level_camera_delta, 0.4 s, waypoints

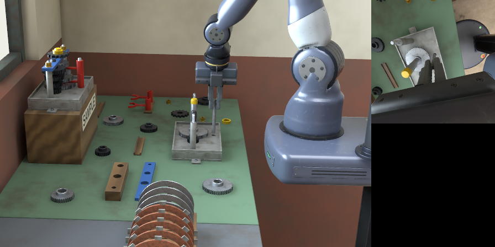R 92 550 1580, 0 99 17, 100 0 -3, 9. Camera 669, 1 36 93, 100 -2 0

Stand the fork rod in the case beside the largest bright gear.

R500508500500500500497
